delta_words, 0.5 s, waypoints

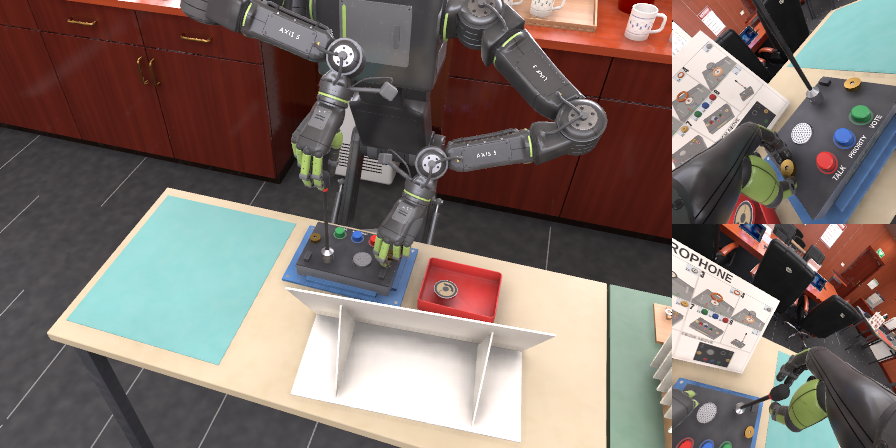R -38 707 865, 0 100 0, -56 0 -83, 30, tips 16 24 124, 24 69 125, 6 69 125, -10 40 66, -21 39 59. L 100 929 865, 0 100 0, 63 0 78, 25, tips 15 -27 124, 23 -67 125, 6 -67 125, -10 -41 64, -21 -40 58. Base. Camera 1789, -1 69 72, 100 2 0

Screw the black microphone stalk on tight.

R left 2 ccw 58 close 1t500499500i500500500m500500500r500500500l501500500 L down 2 tipaway 0 open 3t500501501i501498500m500498500r500500499l500500500 B500500500
